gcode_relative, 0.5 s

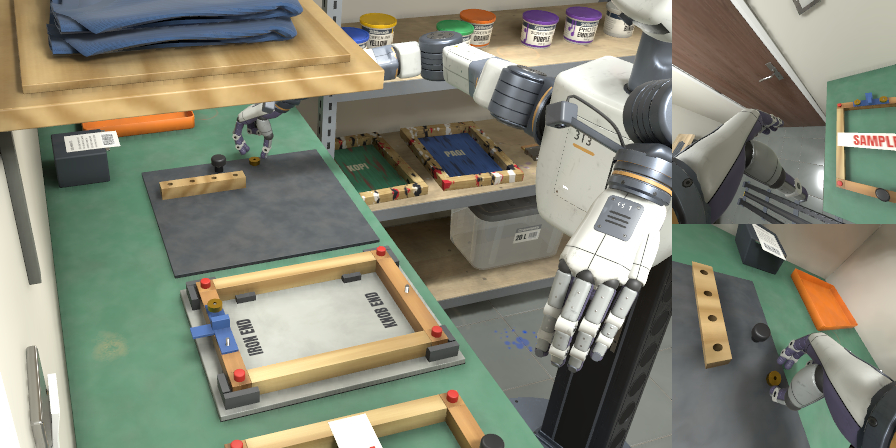R 283 -770 46, 0 0 -100, 42 -91 0, 35, tips 15 22 125, 24 72 125, 7 72 125, -10 40 66, -21 39 60. L 611 255 412, 0 0 -100, -97 -24 0, 96, tips 15 12 123, 21 -106 124, 4 -106 125, -13 -107 122, -28 -104 102. Base. Camera 1209 550 924, -56 -62 -56, -76 65 5

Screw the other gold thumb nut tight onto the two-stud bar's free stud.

T1 G91 G1 X0.3 Y-0.2 Z-18.2
